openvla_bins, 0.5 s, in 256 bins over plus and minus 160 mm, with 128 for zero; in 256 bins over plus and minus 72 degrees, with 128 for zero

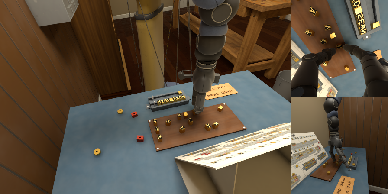R 209 33 625, 10 73 68, 27 -67 69, 72, tips 0 -22 177, 15 20 178, -15 125 156. Base. Camera 528, -10 -73 -68

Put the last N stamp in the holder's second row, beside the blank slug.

128 137 136 128 128 128 121 128 128 128 128 128 128 128 128 128 128 128 128
